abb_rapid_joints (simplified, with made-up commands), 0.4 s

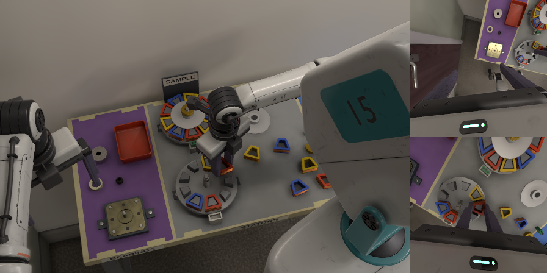R joints 82 15 -93 86 -98 85 63, 464 -27 50, 0 0 -100, 15 -99 0, 34. L joints 126 53 -113 87 111 -98 31, 480 340 284, 0 0 -100, 0 -100 0, 128. Torso joints 380. Camera -10 344 1140, 44 -30 -85, -57 -82 -1
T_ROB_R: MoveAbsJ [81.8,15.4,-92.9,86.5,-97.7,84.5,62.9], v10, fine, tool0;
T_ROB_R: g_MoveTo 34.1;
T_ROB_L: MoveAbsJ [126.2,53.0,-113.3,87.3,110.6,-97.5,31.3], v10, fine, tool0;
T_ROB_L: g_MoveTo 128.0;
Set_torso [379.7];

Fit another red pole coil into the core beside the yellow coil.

T_ROB_R: MoveAbsJ [80.7,15.2,-93.5,86.0,-98.6,83.5,62.7], v30, fine, tool0;
T_ROB_R: g_MoveTo 49.1;
